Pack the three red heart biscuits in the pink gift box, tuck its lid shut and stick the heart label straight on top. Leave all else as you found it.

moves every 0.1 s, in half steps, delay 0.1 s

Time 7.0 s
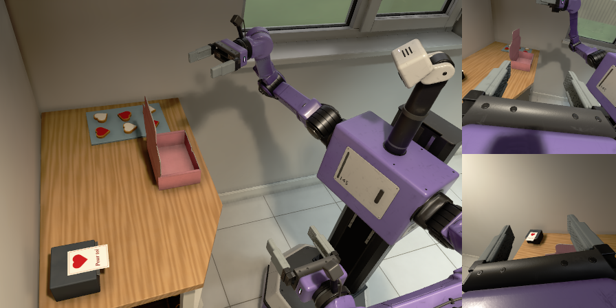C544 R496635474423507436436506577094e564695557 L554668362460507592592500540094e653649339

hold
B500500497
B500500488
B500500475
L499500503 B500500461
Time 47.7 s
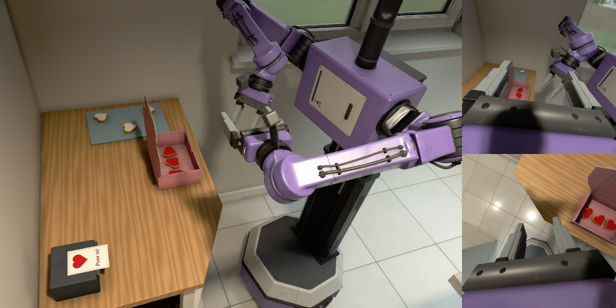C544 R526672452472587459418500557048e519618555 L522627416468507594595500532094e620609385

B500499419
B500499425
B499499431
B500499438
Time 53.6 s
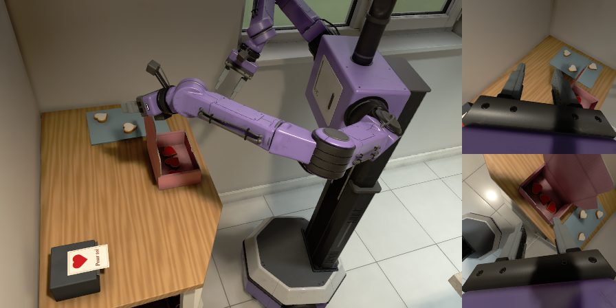C544 R516672498457586474410459512048e553614594 L454658450426552544558514580047e569630388

R417522529496484489500 L587614476480504454500
R394528536485504478500 L580618480480506454500
R380530543479512472500 L567622485483506455500
R376530545478514470500 L554624490484504459500
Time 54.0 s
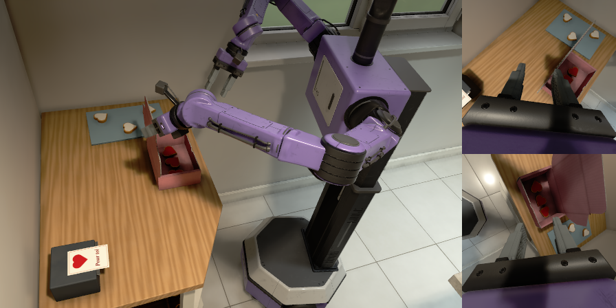C544 R506674501463588470409459490048e552618597 L468675446442571539562508578047e573630385

R374530545476514471500 L533610496489502470500
R376530545477514472500 L514588503
R374532545477516474500 L504558505
R375532543477516474500
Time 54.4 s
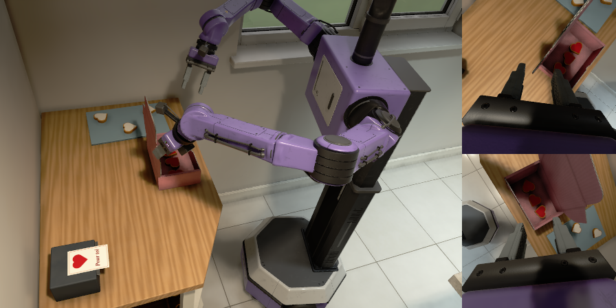C544 R487679508475589462404474501048e548627598 L474692445457583535564501576047e571632386

R374536541478516476500
R377540536478516476500
R380550526478514476500
R387558517481514479500
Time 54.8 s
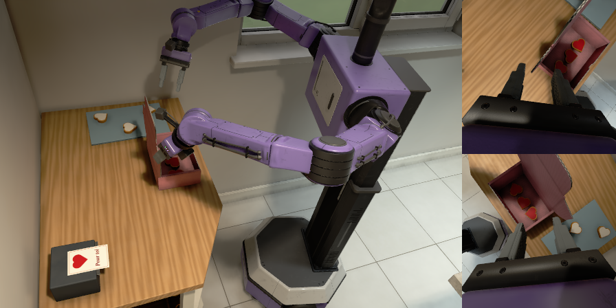C544 R467684514484587453401488511048e542635592 L474696446457584535565501576047e570633387

R411562502486510486500
R438558489
R466542485
hold
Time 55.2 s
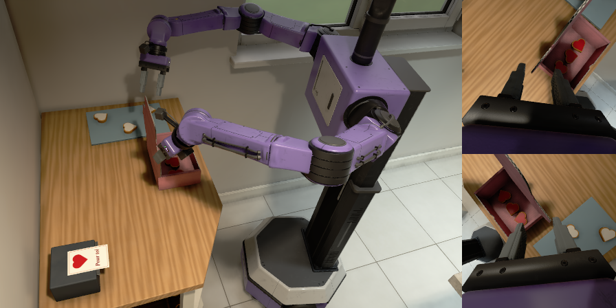C544 R452693516490584447402499517048e535644577 L474696446457584535564501576047e570633387

hold
hold
hold
hold
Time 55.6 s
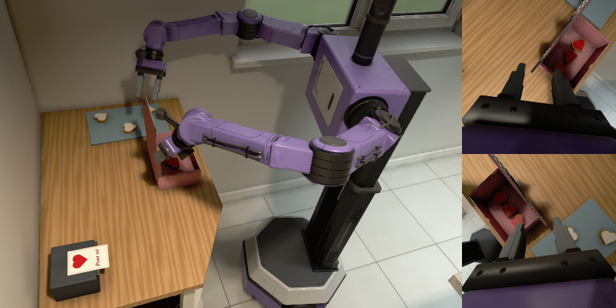C544 R450696514490584446402499518048e534646574 L474696446457583535565501576047e570633387

hold
Le500518494
Le498536490
Le499554485
Le499564485
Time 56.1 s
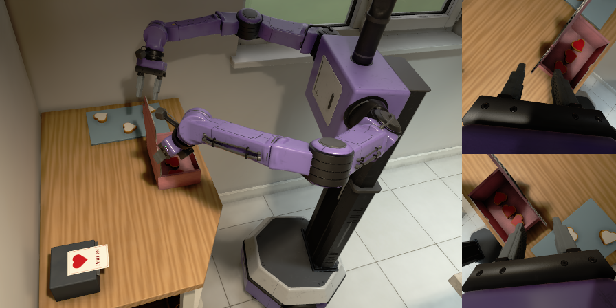C544 R450696514489584446402499518048e534646574 L474696446457583535565501576047e570635386

Le500570487
Le500574489
Re500498500 L499500498500500500500e500574494
Re500498500 Le499572498
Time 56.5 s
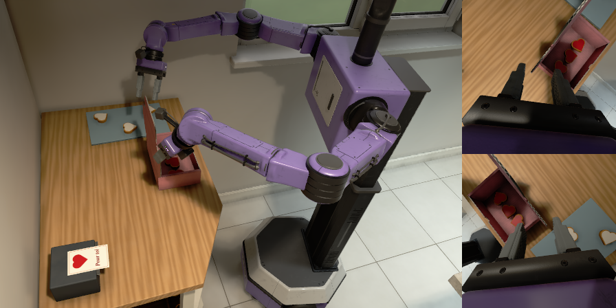C544 R450696514489584446402499518048e534646574 L474696446458584535565501576047e570645384

Le497572503
hold
hold
hold
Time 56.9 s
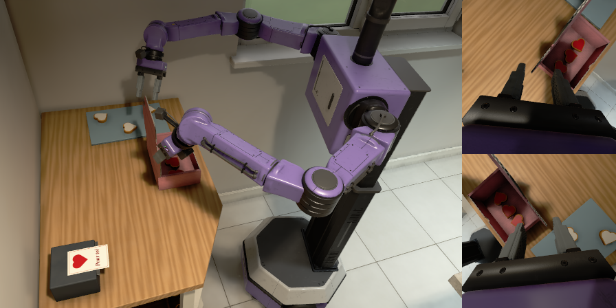C544 R450696514489584446402499518048e534646574 L474696445458584535565501576047e570656384

hold
hold
R498516490499500498500 L495514508e491516510
R496534478499502498500 L487532516e485522516
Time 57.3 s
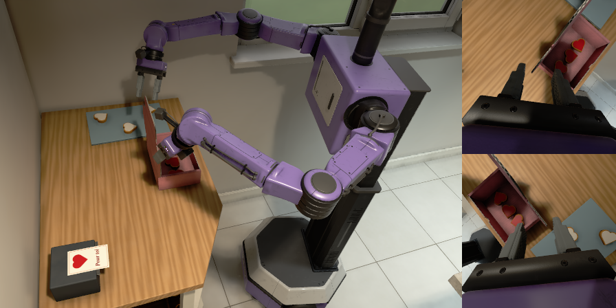C544 R450696514489584446402499518048e534646574 L474696445458584535565501576047e570657384

R494550468 L479548523502500499500e479524523
R493554464 L473554525e478522526
R495548470500504500500 L477548524502496499500e478522526
R499540475500510500497 L484540521500492500497e486516518
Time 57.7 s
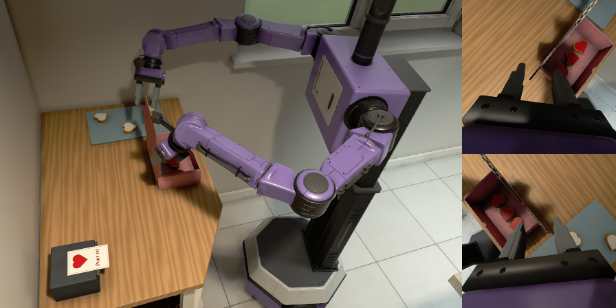C544 R449703510490584446402500519048e533649570 L471703449458584535565500576047e567660386

R507528485500520500500 L496526519500480500497e495510508
R515518490500532500500 L507514519500468500492e499504503
R522508496500542500491 L513506518501458502500
R526502496500548500476 L518504519500452500485
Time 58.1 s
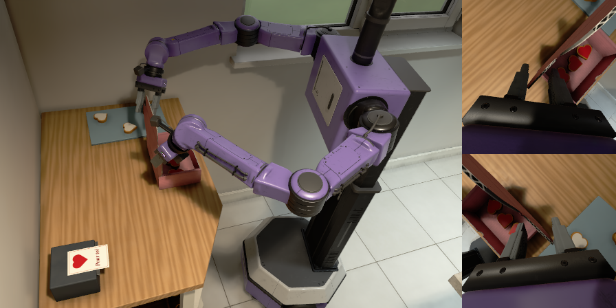C544 R450708507484584448404500529036e533651571 L470707451455584531556500583036e565662389

R526498495498546501500 L515500518500452500500
R521498494498544501490 L512500515500456500490
R514498492498540501490 L507500512500460500490
R509500496498536501494 L503500507500466500494
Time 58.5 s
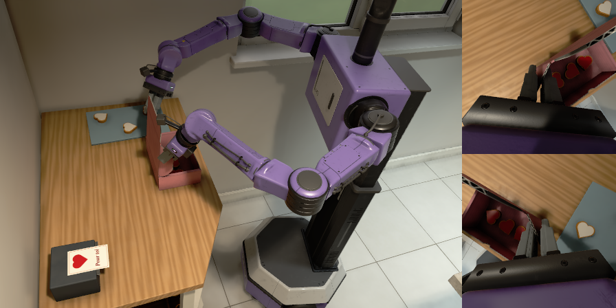C544 R454708507472584453414500551012e536647580 L472707454449584519535500594012e565662389

L503500507500476500500
R500500504499516498500
L501500497500492500500
R498500505499504498500 L500500496500496500497
